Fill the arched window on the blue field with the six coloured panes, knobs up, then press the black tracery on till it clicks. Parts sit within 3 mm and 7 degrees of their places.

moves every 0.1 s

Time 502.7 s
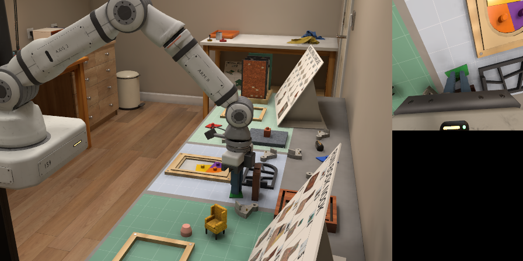C521 R529640501500600500546500589010e460520511

hold
hold
hold
hold
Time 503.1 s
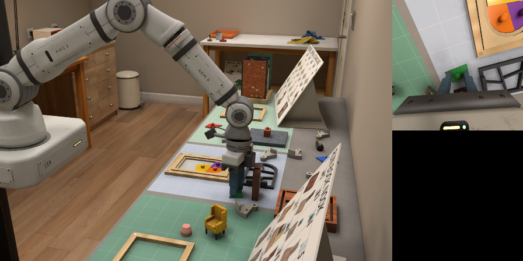C521 R529640501500600500546500589029e460520511

R500497500
R500491500
R500482500
R500472500
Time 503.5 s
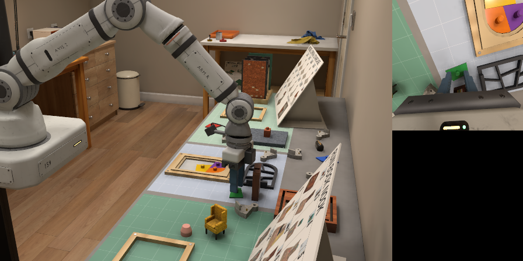C521 R529637501500600500546500589029e459517511

R500475500
R500489501
R500502501
R500504500
